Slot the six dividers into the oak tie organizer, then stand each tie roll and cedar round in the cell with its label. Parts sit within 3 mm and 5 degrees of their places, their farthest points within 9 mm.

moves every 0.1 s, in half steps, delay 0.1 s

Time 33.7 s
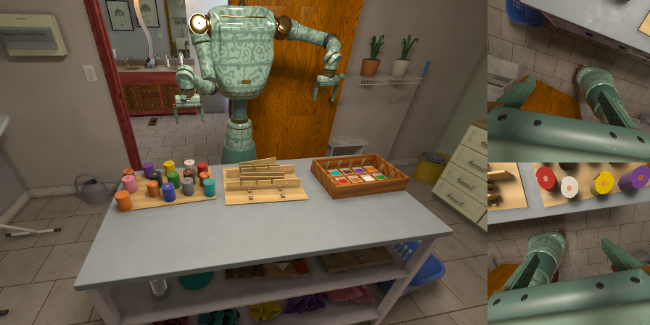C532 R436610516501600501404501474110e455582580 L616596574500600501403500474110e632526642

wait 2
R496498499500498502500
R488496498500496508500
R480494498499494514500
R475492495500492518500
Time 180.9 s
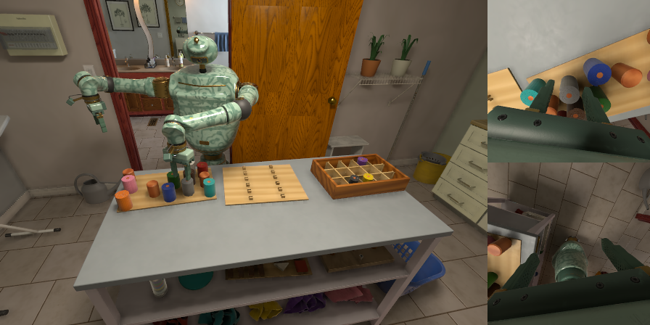C532 R318618517500600500436500577110e302582589 L431639440500600500409500541050e486580481

B499457466
B499461469
B499466473
B499471477
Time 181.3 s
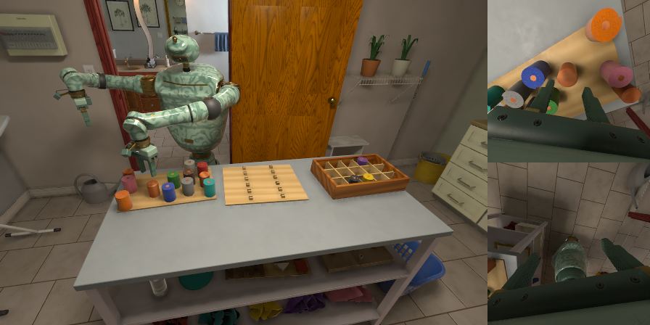C532 R294618535500600500444500583110e286582606 L398639446501600500413500550050e459580481

B500475481
B500481485
B500487489
B500492494
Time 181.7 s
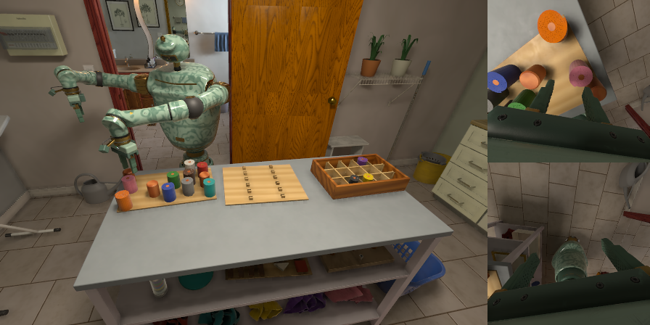C532 R282618545500600500449500586110e279582615 L381639451501600500416501554050e445580482

hold
L502500500
hold
hold
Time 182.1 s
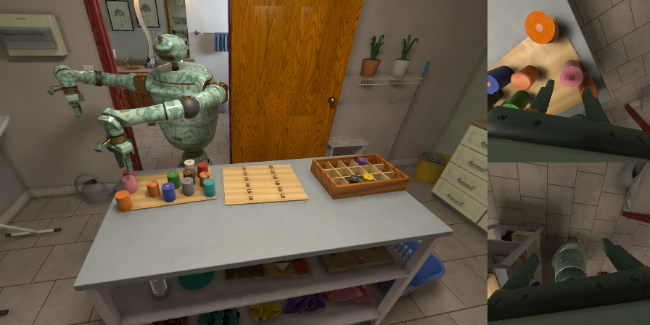C532 R281618546500600500449500586110e278582616 L379639451501600500416500555050e444580483

hold
L495518503500502500512
L489536504
L491544504500502500500
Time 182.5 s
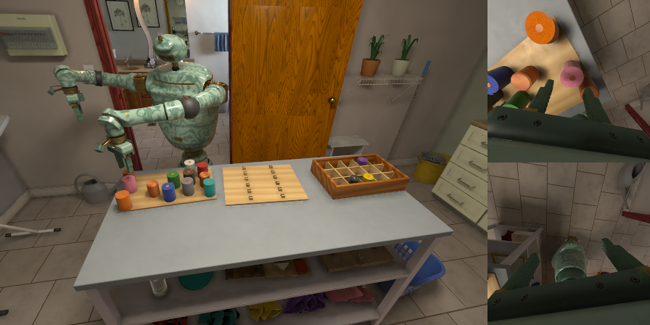C532 R281618546500600500449500586110e278582616 L378642452500600500417500556062e443582483

L495538503
L498522502
hold
hold
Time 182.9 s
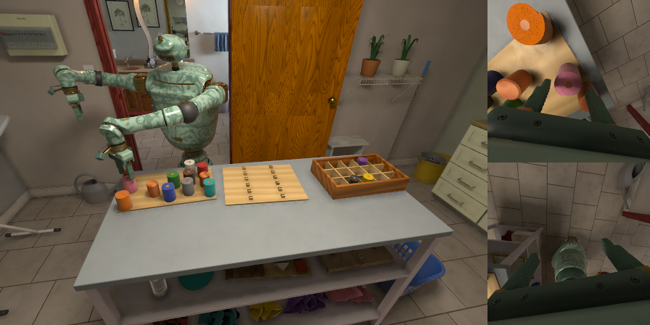C532 R281618546500600500449500586110e278582616 L377648452501600500417500556062e442585483

hold
L500510500
L500522500
L500530502
L500532502
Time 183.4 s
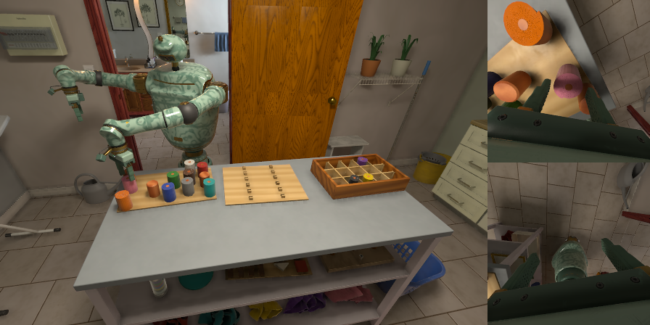C532 R281618546500600500449500586110e278582616 L377651452500600500417500556062e441588483

L502530500
L502524500
L500512500
L500504502
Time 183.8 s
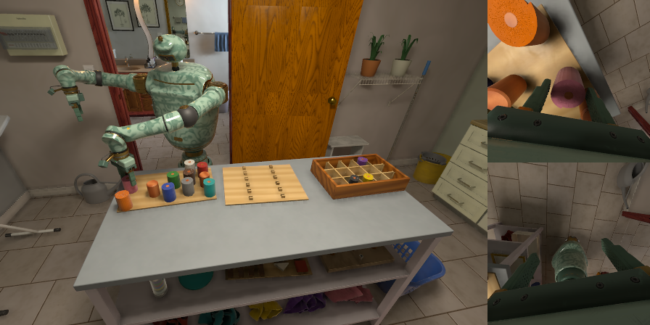C532 R281618546500600500449500586110e278582616 L377657452501600500417500556062e441591484

hold
hold
L500498500500500500479
hold
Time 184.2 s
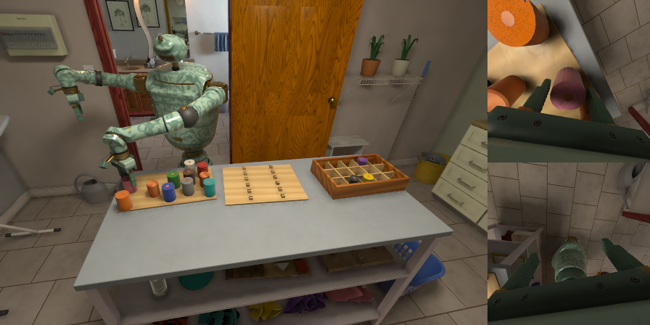C532 R281618546500600500449500586110e278582616 L377658452501600500417500556060e441591484

hold
hold
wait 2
L500478502
L500454502
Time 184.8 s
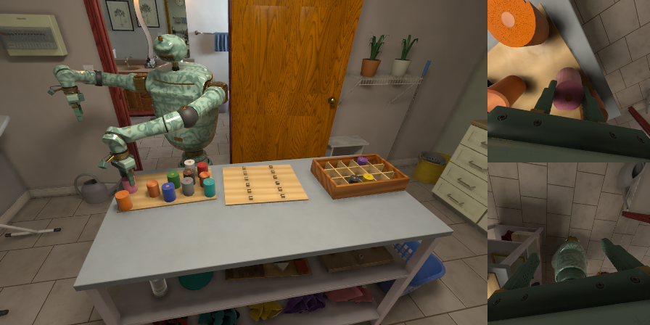C532 R281618546500600500449500586110e278582616 L377657452501600500417500556041e441590484

L502430500
L504414497500502500500
L513416491500510500500
L524430485500520500500
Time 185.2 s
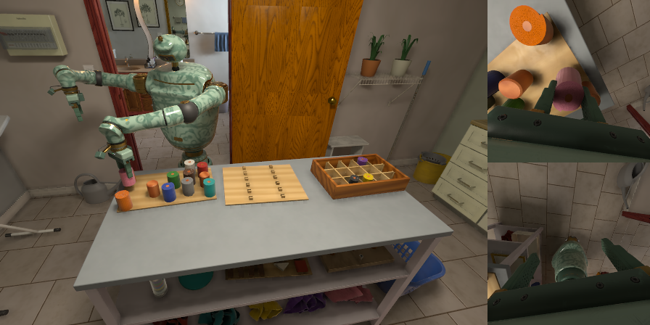C532 R281618546500600500449500586110e278582616 L377642452500600500418500557041e443581483

L534452477500530500500
L537470472500534500500
L539484472500536500500
L540492474500536500500
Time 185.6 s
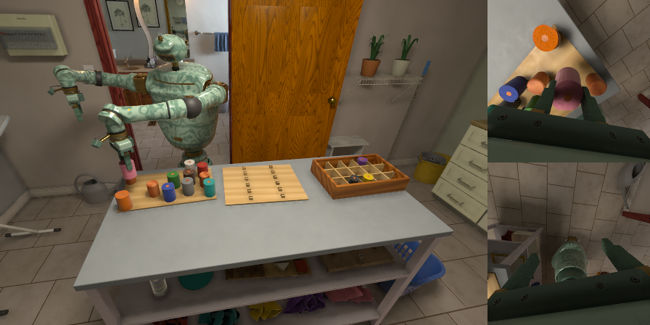C532 R281618546500600500449500586110e278582616 L384633447500600500432500574041e449579481

L541498471500536498500
L543500471500536498500
L545500469500536500500
L545498469500534500500
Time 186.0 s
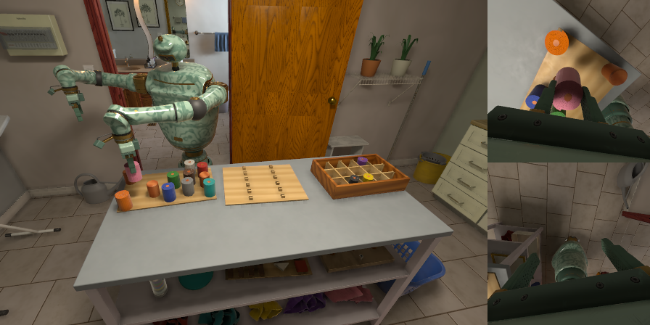C532 R280618546500600500449500586110e278582616 L393633440500600500455500589041e454581480

L541498471500524498500
L534500477500514498500
L520500486500506500500
hold
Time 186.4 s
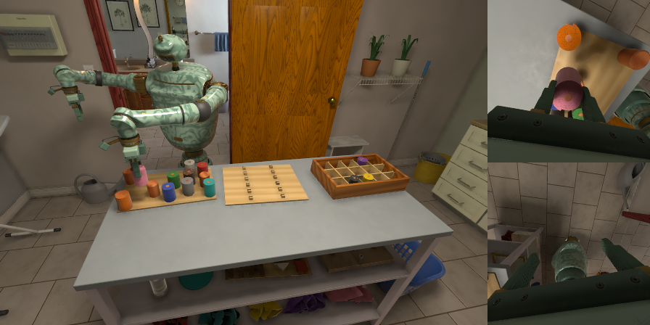C532 R281618546500600500449500586110e278582616 L401633435501600500469500595041e457582479

hold
hold
hold
B500502502
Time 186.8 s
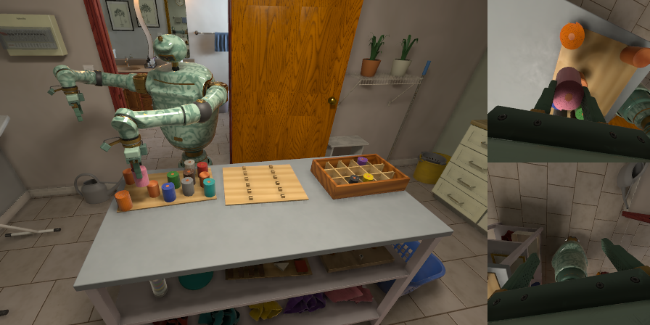C532 R281618546500600500449500586110e278582616 L401633434501600500469500595041e457582479

B500508507
B500517515
B500527524
B500536532
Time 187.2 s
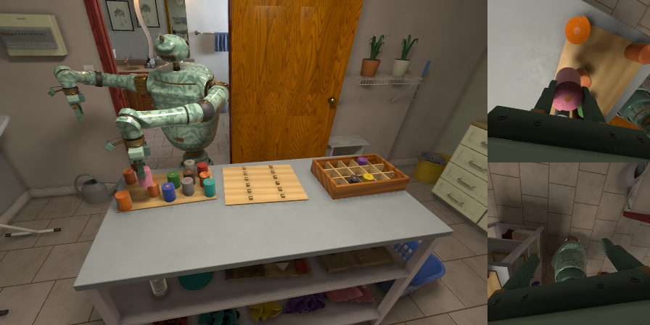C532 R286618540501600500447500585110e283582608 L410633432501600500467500594041e468582479

B500544539
B500549544
B499556550
B499561554
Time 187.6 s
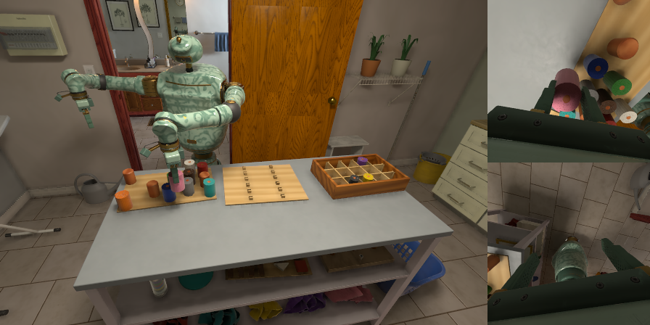C532 R313618519500600500437500578110e303582584 L449633426501600500455500589041e503582480

B499566558
B498568560
B498570562
B498568561
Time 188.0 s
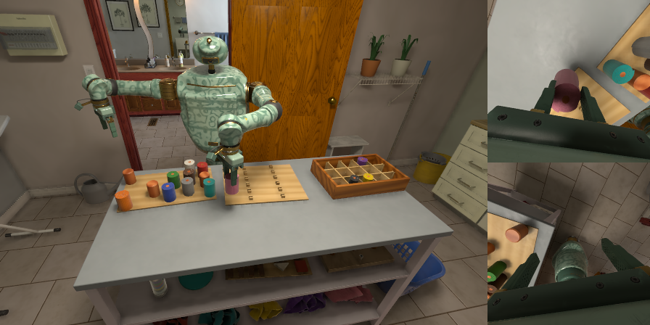C532 R355618494500600500425500566110e334582556 L505633426500600501441500580041e550582489

B498568561
B498565558
B499562555
B499557551
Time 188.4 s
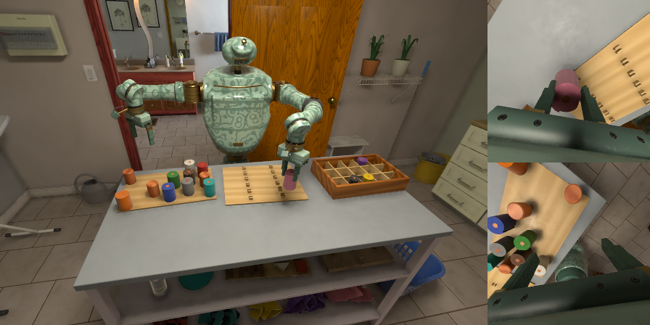C532 R402618476500600500414500551110e370582534 L561633437500600501427500569041e594582506

B500550545
B500544539
B500535531
B500527524
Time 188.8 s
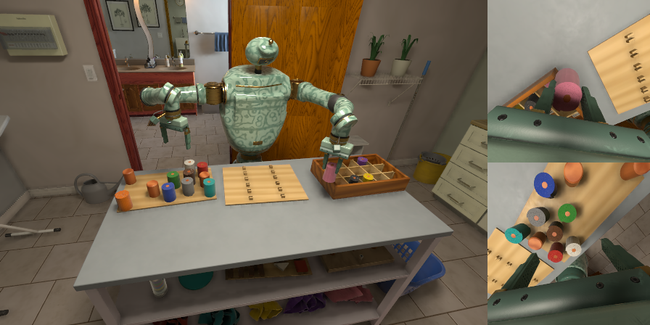C532 R437618469500600500408500540110e395582523 L601633450500600500419500559041e621582521

B500519517
B500509508
hold
hold
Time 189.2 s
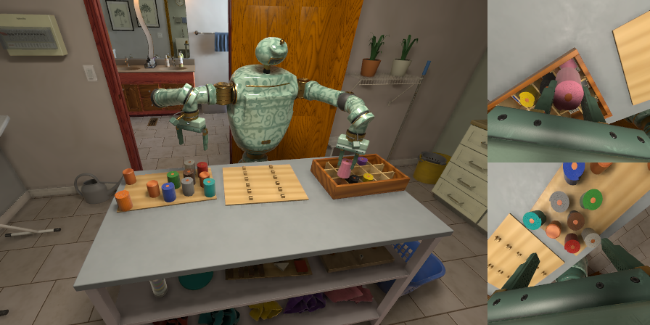C532 R449618468500600500407500536110e403582521 L613633456500600500417500555041e628582526

hold
hold
hold
hold
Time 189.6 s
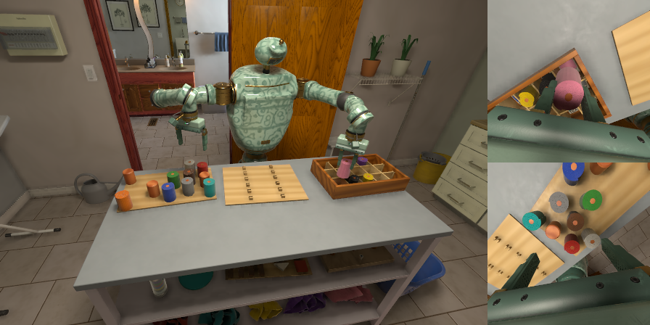C532 R448618468500600500407500536110e402582521 L612633456500600501417500555041e628582526

hold
hold
L502514505
L501530507
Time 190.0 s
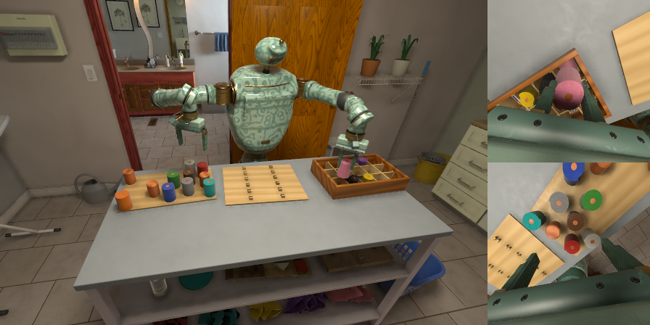C532 R448618468500600500407500536110e402582521 L612633456500600500417500555041e628583526

L501546507
L500554504
L499558502
L499560502
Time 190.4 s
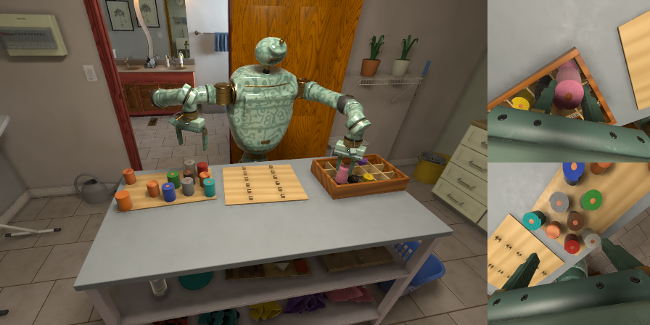C532 R448618468500600500407500536110e402582521 L612644457500600501417500555041e629589527

L499554502
L499546502
L499534502
L499524502
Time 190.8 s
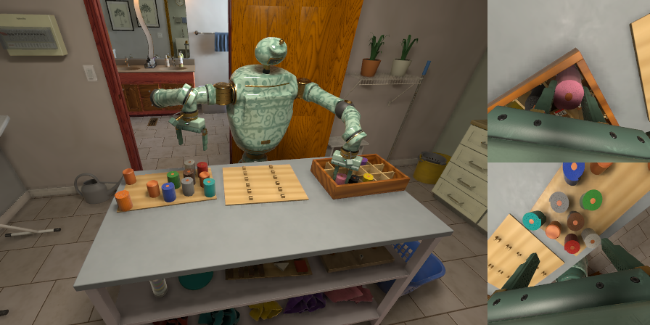C532 R448618468500600500407500536110e402582521 L612655457500600501417500555041e628595527

L500510500
hold
L502500501
hold
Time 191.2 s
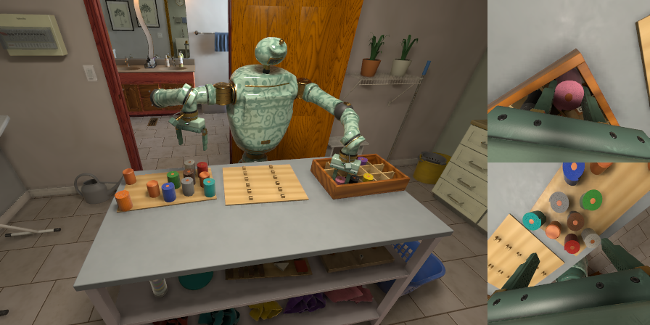C532 R448618468500600500407500536110e402582521 L612657457500600501417500555041e628596527

hold
hold
L499498502500502500509
hold
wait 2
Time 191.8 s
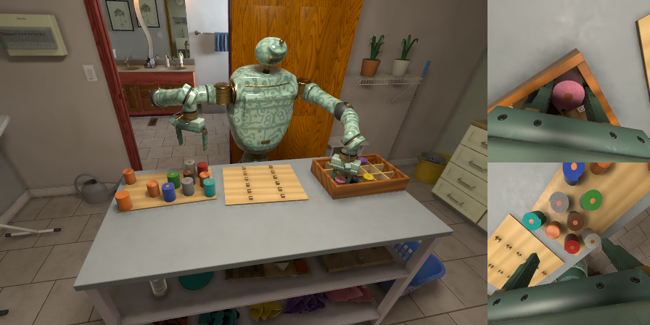C532 R448618468500600500407500536110e402582521 L612657457500600501417500556050e628596527

L500488500
L500470500
L496448503500496500500
L487430504500490500500
L470430505500482500500
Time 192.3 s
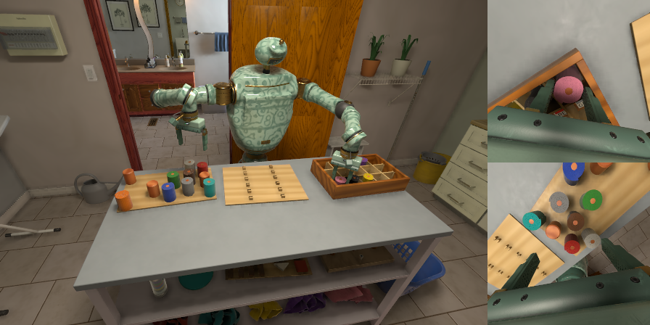C532 R448618468500600500407500536110e402582521 L612649457500600501416500554050e629591527

L451446508500474500500
L436466510500468500500
L432484510501466503500
L430494509501464503500
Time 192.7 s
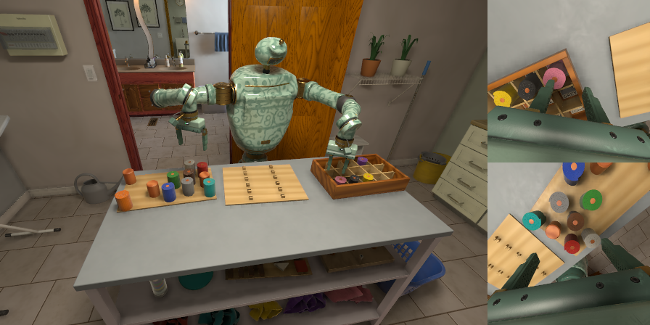C532 R448618468500600500407500536110e402582521 L601639459501600500407500537050e627585525

L429498511500464500500
L431500512500466500500
L429498511500466500500
L431498512500468500500
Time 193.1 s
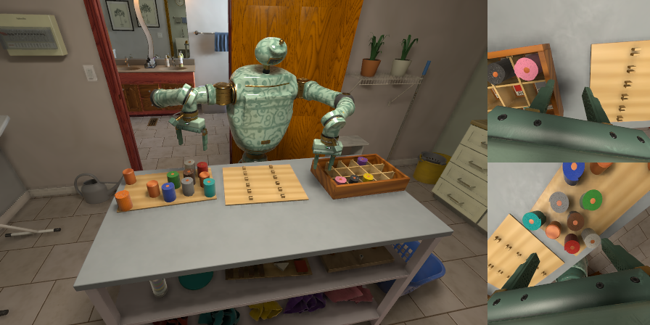C532 R448618468500600500407500536110e402582521 L586639461500600500401500511050e621582523

L434500511499470502500
L439500509499478502500e471482490
L451498508500488500500e471486490
L468498506
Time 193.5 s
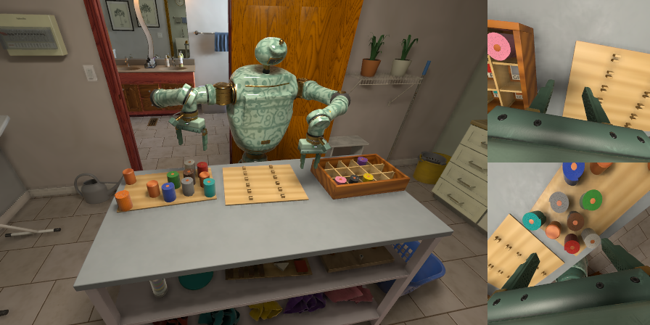C532 R448618468500600500407500536110e402582521 L572639462500600500400500492050e615579520

hold
hold
L500498500
hold
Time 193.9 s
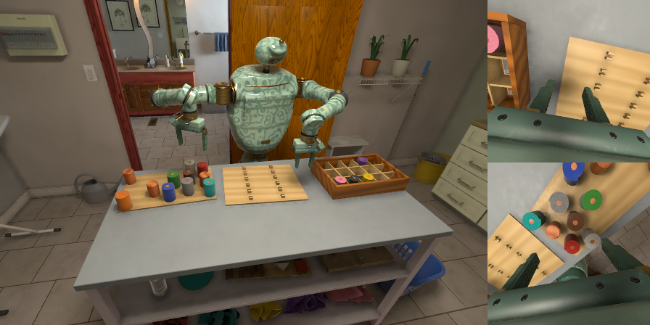C532 R448618468500600500407500536110e402582521 L569639463500600500400500491050e614579520

B500499499
B500495495
B500489490
L497500501 B499482485
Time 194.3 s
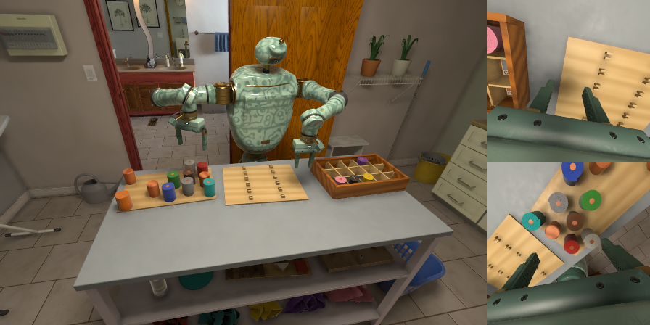C532 R446618468500600500407500537110e399582522 L567639462500600500400500492050e611579518

B499476480
B499472475
B498467470
B498462466
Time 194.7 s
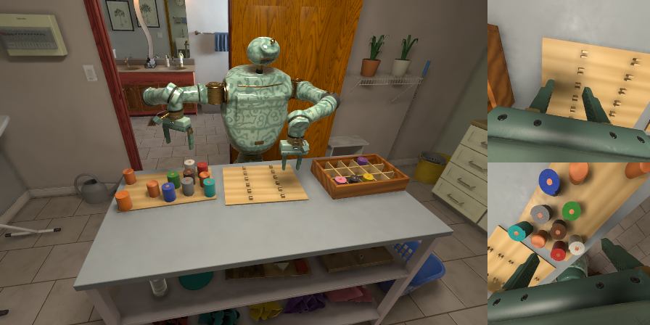C532 R428618470500600500410500543110e383582528 L548639457500600500400500499050e594579509

B497457462
B497454459
B497451456
B497448454
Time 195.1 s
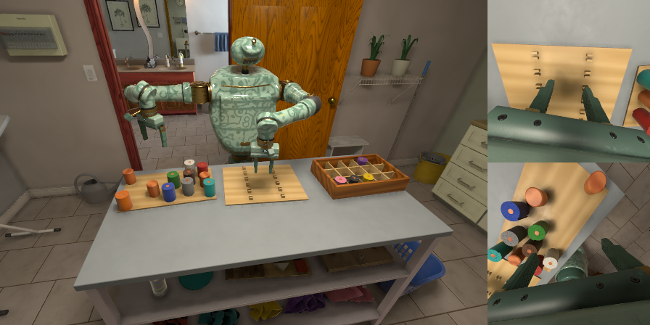C532 R396618478500600500415500553110e358582541 L514639450500600500401500511050e564579496

B496447452
B496446451
B496444450
B496445451
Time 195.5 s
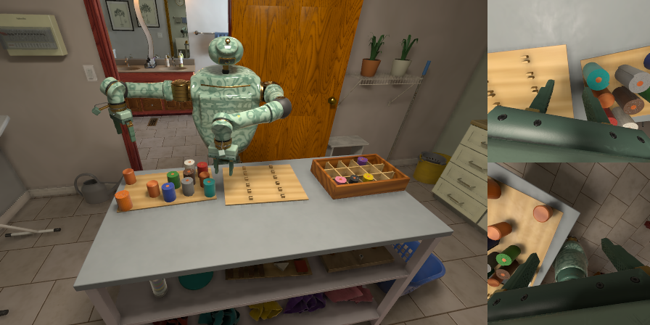C532 R358618492500600500424500565110e329582560 L471639448500600500403500525050e527579486

B496445451
B496446452
B497449454
B497452457
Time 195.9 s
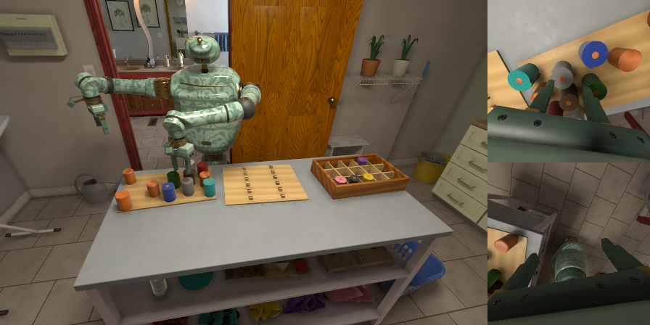C532 R322618512500600500434500575110e304582583 L428639452500600500408500539050e489579481

B497455460
B497459464
B498463467
B499467471
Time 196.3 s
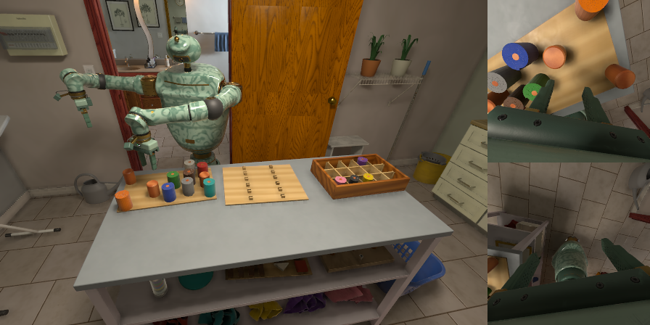C532 R296618532500600500443500582110e287582603 L394639459500600500413500549050e460579481

B499472475
B499477480
B499484485
B500490490
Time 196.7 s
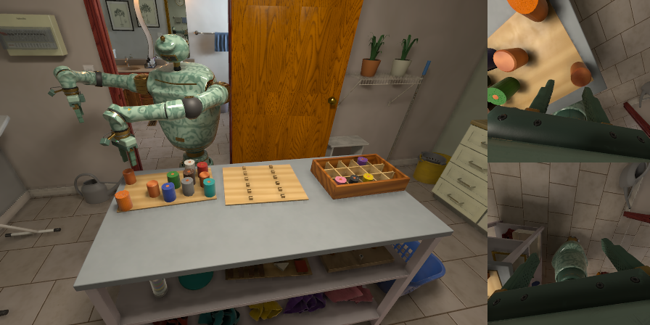C532 R281618544500600500449500586110e278582615 L374639466501600500416500555050e443579483

B500495496
hold
hold
hold
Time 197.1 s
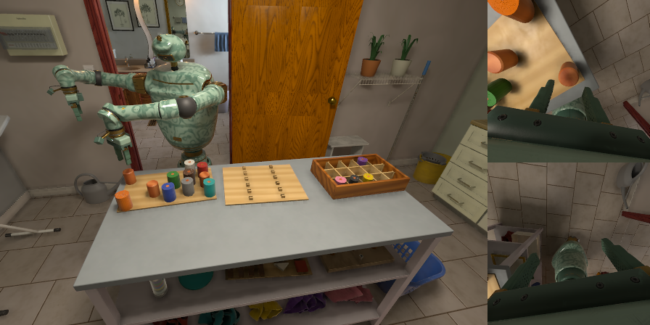C532 R279618547500600500450500587110e277582617 L371639467500600500417500556050e441579483

hold
L500512502500500500508
L500522502
L500526502
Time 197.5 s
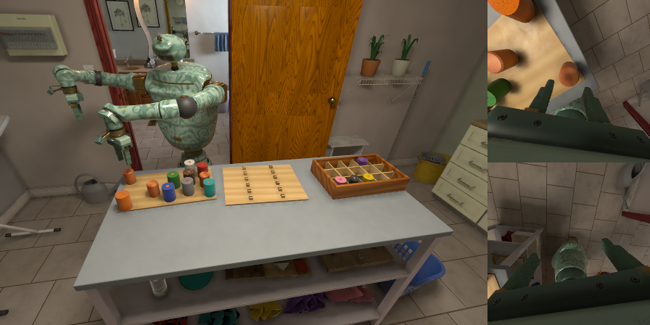C532 R279618547500600500450500587110e277582617 L371641467500600500417500556058e441581483

L500524502
L500514502
hold
hold
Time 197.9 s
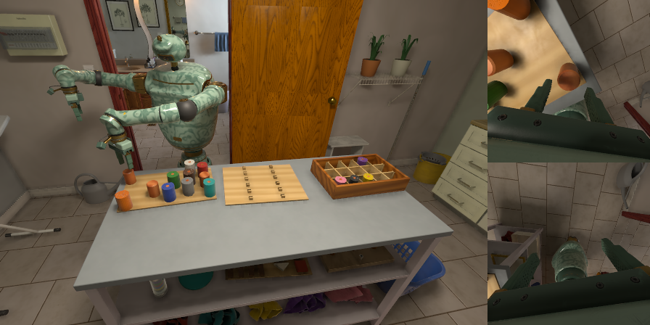C532 R279618547500600500450500587110e277582617 L371645467500600500417500556058e441583483

hold
L500510500
L500522500
L500530500
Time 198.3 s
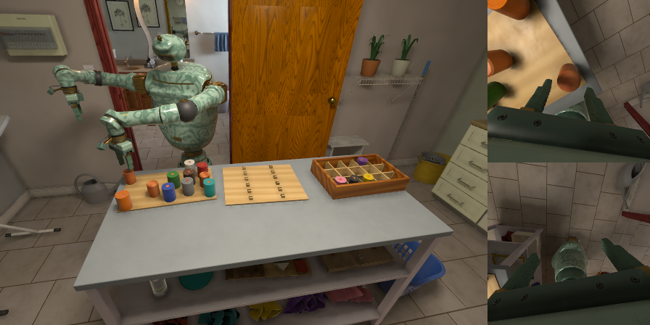C532 R279618547500600500450500587110e277582617 L371647467500600500417500556058e441584483

L500530500
L500528502
L502524502500500500500
L502514500
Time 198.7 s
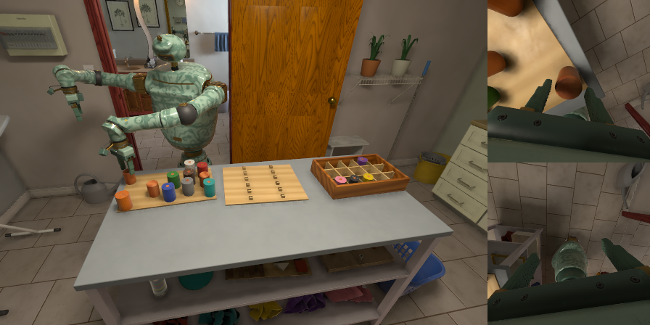C532 R279618547500600500450500587110e277582617 L371653467500600500417500556058e440588483

L500506500
hold
hold
L502498500500500500483
hold
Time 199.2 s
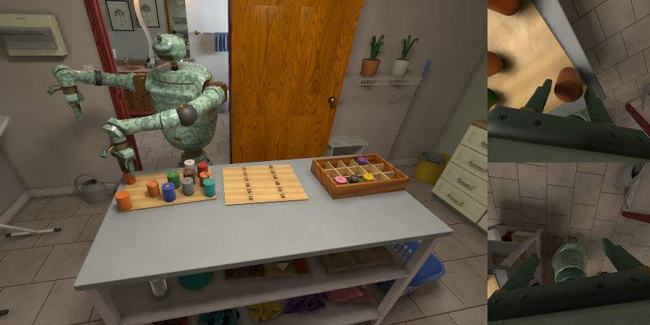C532 R279618547500600500450500587110e277582617 L371654467500600500417500556056e440589483

hold
L500498502
L500494502500500500495
L500476502
L500452500
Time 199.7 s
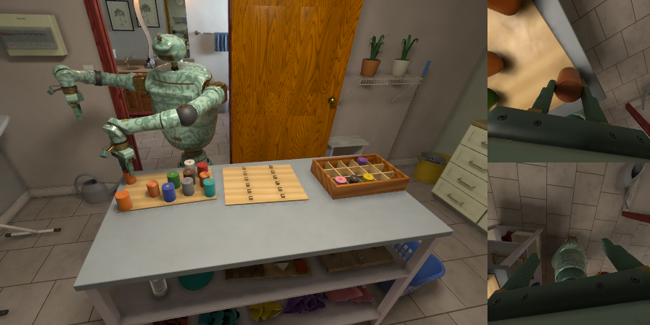C532 R279618547500600500450500587110e277582617 L371654467501600500417500556046e441587483

L502426502
L508410500500502500500
L529412500500512500500
L553426499500524500500
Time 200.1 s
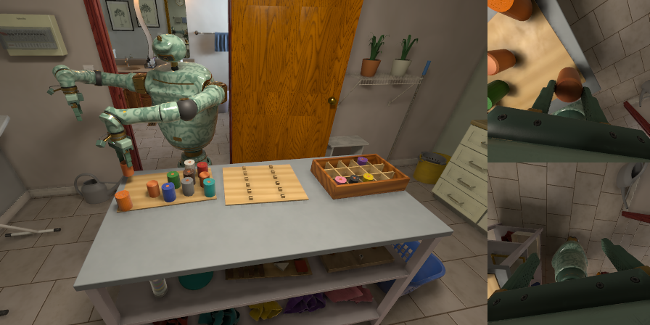C532 R279618547500600500450500587110e277582617 L372638467500600500418500557046e444578482

L571454500500534500500
L581480498502538498500
L581496498502538498500
L579500498502538500500
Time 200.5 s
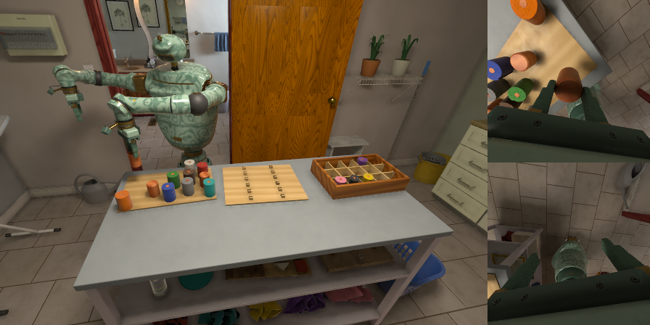C532 R279618547500600500450500587110e277582617 L387629466500600500434500575046e460575479

L582502500502538500500
L582502500500538498500
L579500498500536498500
L577500498502532498500
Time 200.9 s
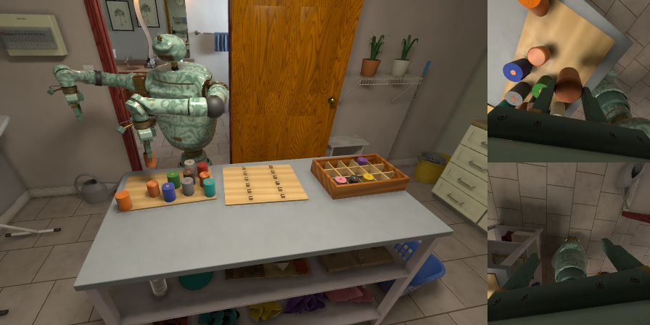C532 R279618547500600500450500587110e277582617 L403629466500600499457500590046e477578479

L565502499502522500500
L551502500500512500500
L527500501
hold
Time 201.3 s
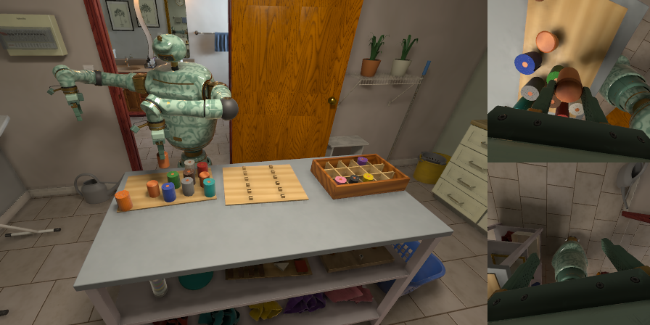C532 R279618547500600500450500587110e277582617 L416629465500600500470500595046e487579481

hold
hold
hold
B500504504
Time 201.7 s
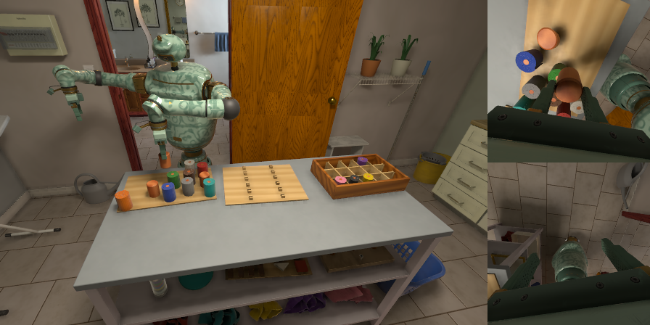C532 R279618547500600500450500587110e277582617 L416630465500600500470500595046e487579481

B500512511
B500521519
B500530527
B500537534
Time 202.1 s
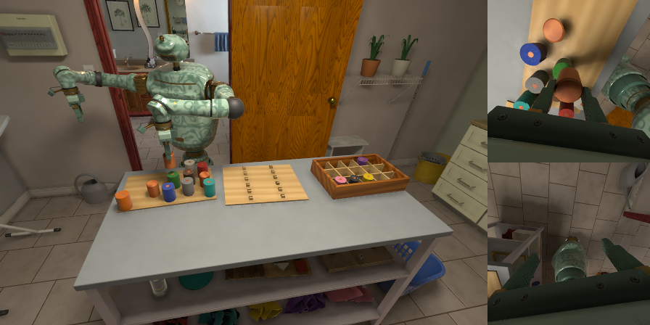C532 R287618539501600500447500585110e284582607 L427629464500600500466500594046e500579482

B499544540
B499550546
B499556551
B498560555
